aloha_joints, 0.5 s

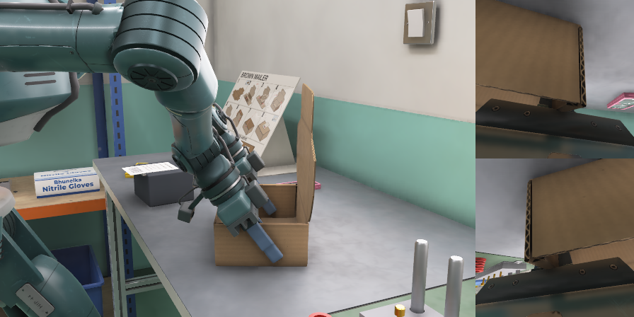R joints 91 17 -124 107 40 -65 114, 477 -53 27, 58 0 -81, 2 100 1, 13. L joints 83 45 -116 115 30 -60 93, 483 178 26, 59 -2 -81, 4 100 0, 10. Torso joints 341. Base. Camera 429 -825 358, -1 97 -22, 100 1 -1
[1.441, 0.793, -2.021, 2.008, 0.529, -1.045, 1.616, 0.09, 1.587, 0.294, -2.172, 1.867, 0.704, -1.143, 1.991, 0.12, 0.341, 0.000, 0.000, 0.000]

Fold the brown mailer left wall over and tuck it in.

[1.398, 0.784, -2.032, 1.976, 0.458, -1.022, 1.650, 0.22, 1.569, 0.287, -2.188, 1.859, 0.660, -1.149, 2.014, 0.12, 0.338, 0.000, 0.000, 0.000]
